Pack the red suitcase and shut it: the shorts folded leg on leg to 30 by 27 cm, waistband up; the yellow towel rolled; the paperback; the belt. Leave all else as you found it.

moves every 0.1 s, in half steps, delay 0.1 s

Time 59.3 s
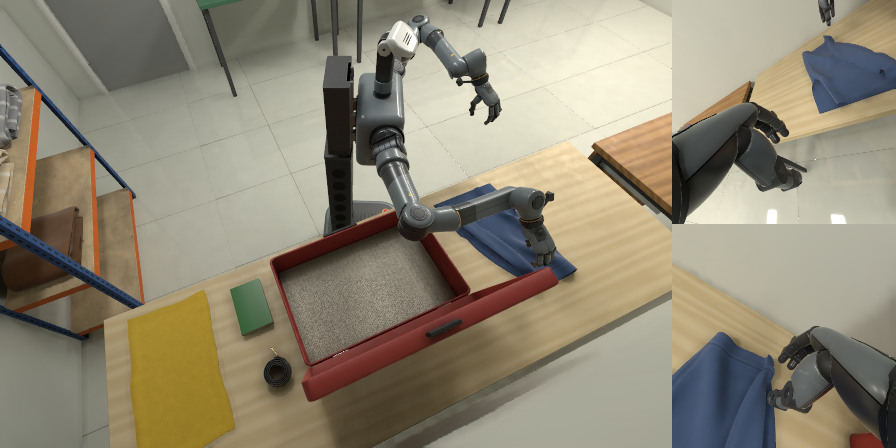C558 R660756377516598506536500407045t517516624i526578625m506578625r485577621e552713382 L643740525500600500430500572055t517489624i527418624m506417625r484417621e589701625

R544500546500490500500 B500500475
R545500548500490500500 L500500500 B500500476
R545500548499490499500 L500500503 B500500476
R545498548499490499500 B500500476
R543500548501490499500 B500500477
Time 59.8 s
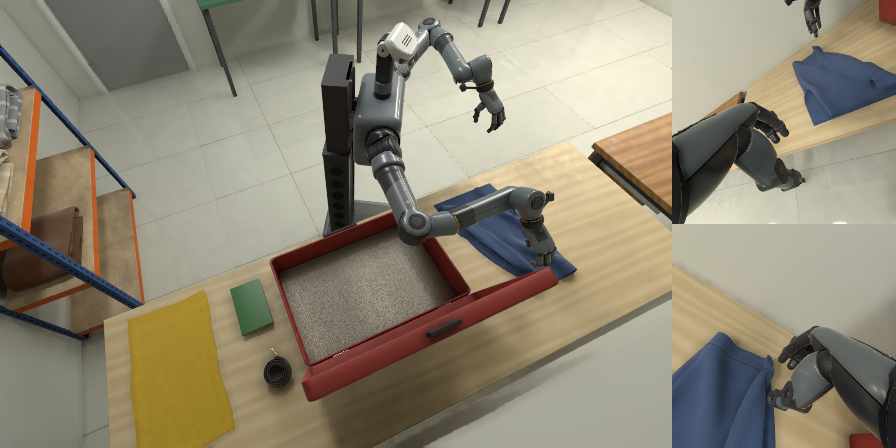C558 R660756377516599506536500407045t517516624i526578625m506578625r485577621e553721382 L643740514500600500437500578055t517489624i527418624m506417625r484417621e599701618

R543500545501490499500 B500500477
R541502544500492500500 L500500503 B500500478
R540498542500492500500 B500500478
R538498543500490500500 L500500503500498500500 B500500479
R539500541500490500500 L500500503 B500500479
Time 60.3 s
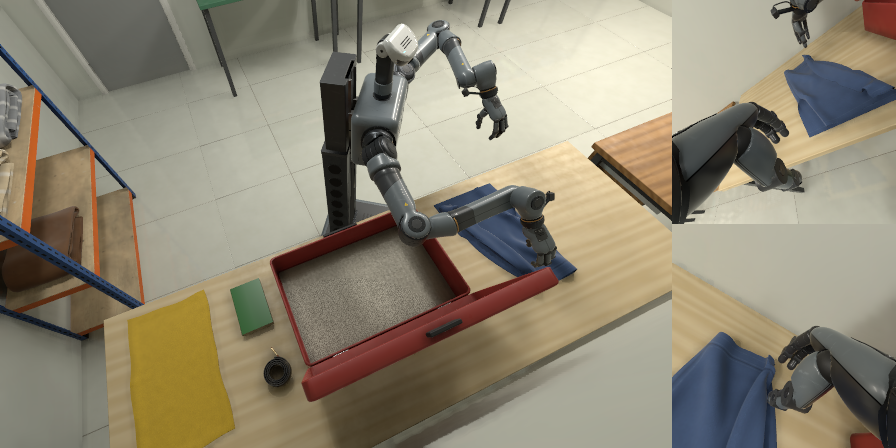C558 R661756377516599506537500407045t517516624i526578625m506578625r485577621e554725384 L643740504500600500444500583055t517489624i527418624m506417625r484417621e607701612

R537502539500492500500 L500500503 B500500480
R537500539500492497500 L500500503 B500500481
R536498541500492497500 L500498503 B500500482
R533500538500492500500 L498498504 B500500483
R533498535500494500500 L501500504500498500500 B500500484
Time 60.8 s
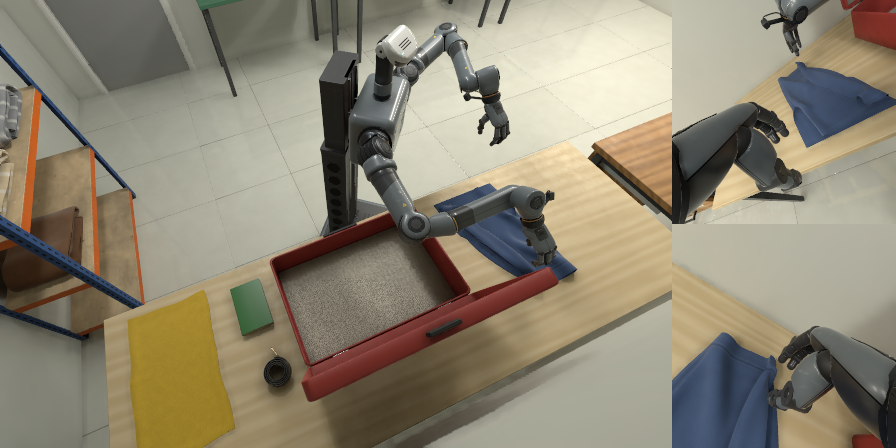C558 R662756378516599506537500407045t517516624i526578625m506578625r485577621e555727386 L642740496500600500450500586055t517489624i527418624m506417625r484417621e613700607

R532500533500494500500 L501500504 B500500485
R529500530500494500500 L500500503 B500500486
R528500529500494500500 L500500503 B500500487
R525498526500494500500 L500500503 B500500487
R522500526500494500500 L500500503 B500500488
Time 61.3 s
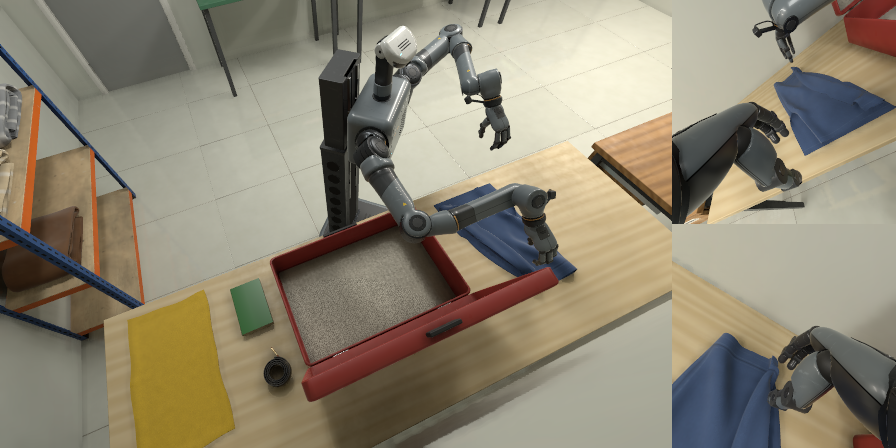C558 R663756379515599506538500407045t517516624i526578625m506578625r485577621e556728388 L642740491500600500453500588055t517489624i527418624m506417625r484417621e617700602

R521500525500494497500 L500500503500498500500 B500500489
R521500522 L500500506 B500500491
R519500520500496500500 L500500506 B500500492
R518500519 L500498506 B500500494
R515500516500496500500 L501500504 B500500494
